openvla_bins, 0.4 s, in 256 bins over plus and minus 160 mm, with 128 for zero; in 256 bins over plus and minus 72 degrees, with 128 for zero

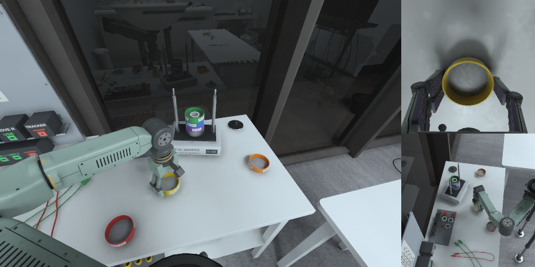R -120 181 646, 0 74 67, 65 -51 57, 80. Base. Head -12 42. Camera 1355, 0 -74 -67

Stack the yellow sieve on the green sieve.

128 103 107 128 128 128 159 128 128 128 128 128
